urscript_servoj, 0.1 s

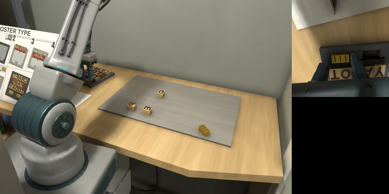R joints 12 38 44 104 -34 52 -117, 534 169 41, 1 -1 -100, 27 96 -1, 39. Torso joints 485. Base. Camera -306 -354 503, 83 24 -51, 28 -96 2
servoj([0.2103, 0.6655, 0.7613, 1.8118, -0.5903, 0.9049, -2.0403])
rq_move(164)
set_torso([0.485])
set_base([0.000, 0.000, 0.0000])

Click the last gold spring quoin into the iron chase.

servoj([0.2261, 0.6378, 0.7808, 1.8003, -0.5634, 0.9390, -2.0535])
rq_move(150)
set_base([0.000, 0.000, 0.0001])
